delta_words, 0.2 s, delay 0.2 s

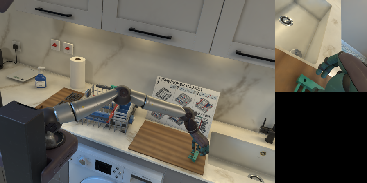R 445 844 975, 0 100 0, 88 0 -47, 28, tips 15 26 125, 24 68 126, 7 69 126, -10 40 66, -21 39 59. Base. Camera 900, 6 47 88, 99 -13 0

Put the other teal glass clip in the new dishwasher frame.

R left 2 down 1 away 1 tipaway 0 open 1t500500500i500500500m500500500r500500500l500500500 B500500500
